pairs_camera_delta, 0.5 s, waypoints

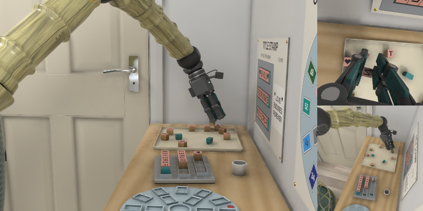R 208 34 1291, 44 90 1, -33 17 -93, 21. Camera 1150, -1 -98 -18

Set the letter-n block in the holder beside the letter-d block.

position x=-65 y=+15 z=-181 rotation rx=+3.7 ry=+31.0 rz=+9.6 grip=-4
